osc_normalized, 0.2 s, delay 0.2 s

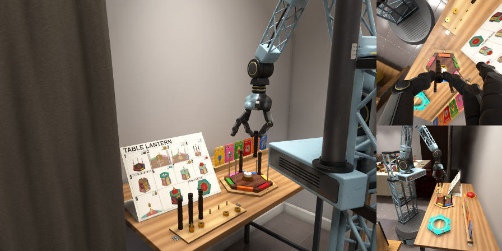R 463 111 1093, 1 3 -100, 57 82 3, 11, tips 0 -19 175, 30 95 176, 0 15 178, -30 95 176. Base. Camera -551 699 1377, 94 -26 -21, -27 -96 -2

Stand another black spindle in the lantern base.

[0.094, -0.214, -0.009, 0.006, -0.006, 0.001, 1.00, 0.000, 0.000, 0.000, 0.000, 0.000, 0.000, 0.000, 0.000, 0.000, 0.000, 0.000, 0.000, 0.000, 0.000, 0.000]
